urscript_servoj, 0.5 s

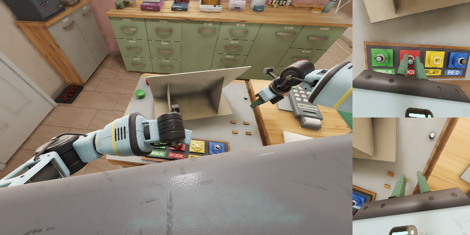R joints 80 73 -81 96 -98 65 5, 467 -456 117, 22 8 -97, 32 -95 -1, 30. L joints 65 9 -80 111 -142 96 65, 357 -60 95, 31 -16 -94, -43 -90 1, 17. Torso joints 503. Base. Head -9 54. Camera 106 -11 598, 58 -9 -81, -16 -99 0
servoj([1.3890, 1.2826, -1.4174, 1.6796, -1.7142, 1.1432, 0.0816]) # right
rq_move(185) # right
servoj([1.1308, 0.1597, -1.4026, 1.9299, -2.4843, 1.6705, 1.1418]) # left
rq_move(217) # left
set_torso([0.503])
set_base([0.000, 0.000, 0.0000])
set_head([-0.1573, 0.9440])

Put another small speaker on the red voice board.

servoj([1.3970, 1.0115, -1.3591, 1.1517, -1.7026, 1.0715, -0.0099]) # right
rq_move(233) # left
set_base([0.000, 0.000, -0.0002])
